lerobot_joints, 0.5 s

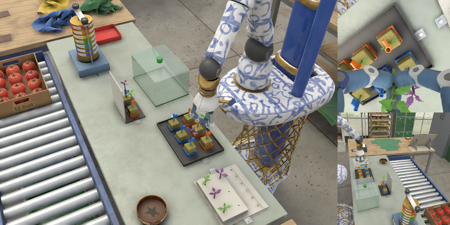R joints -16 13 7 128 -2 39 0, 378 135 147, 1 1 -100, 90 43 1, 0, tips 0 -9 133, 8 4 133, -5 3 133. Torso joints 545. Base. Camera 909 907 1105, -32 -64 -70, -90 44 0
{"j1.pos": -16.1, "j2.pos": 12.7, "j3.pos": 7.3, "j4.pos": 128.0, "j5.pos": -2.2, "j6.pos": 38.8, "j7.pos": -0.3, "grip.pos": 0, "thumb_x.pos": 0.0, "thumb_y.pos": -9.1, "thumb_z.pos": 132.6, "index_x.pos": 8.2, "index_y.pos": 4.1, "index_z.pos": 132.6, "middle_x.pos": -5.0, "middle_y.pos": 3.1, "middle_z.pos": 133.1, "t1.pos": 544.7, "forward.pos": 0.0, "left.pos": 0.0, "turn_left.pos": 0.0}

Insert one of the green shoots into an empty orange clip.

{"j1.pos": -2.0, "j2.pos": 8.6, "j3.pos": 0.8, "j4.pos": 135.6, "j5.pos": -0.2, "j6.pos": 35.6, "j7.pos": -20.1, "grip.pos": 0, "thumb_x.pos": 0.0, "thumb_y.pos": -7.3, "thumb_z.pos": 131.4, "index_x.pos": 5.0, "index_y.pos": 2.3, "index_z.pos": 130.6, "middle_x.pos": -1.8, "middle_y.pos": 1.2, "middle_z.pos": 130.1, "t1.pos": 544.7, "forward.pos": 0.0, "left.pos": 0.0, "turn_left.pos": 0.0}
